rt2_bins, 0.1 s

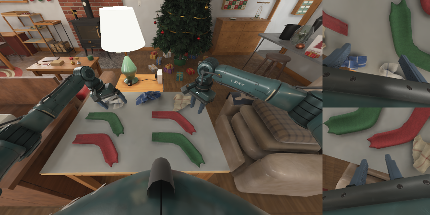R 515 -170 941, 0 0 -100, 82 57 0, 40. L 582 250 906, 12 -34 -93, -4 94 -34, 110. Base. Head 0 45. Camera 110 0 1351, 71 0 -71, 0 -100 0

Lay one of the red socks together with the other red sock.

0 128 128 128 128 128 128 163 133 107 128 133 132 127 0 128 128 128 128 128
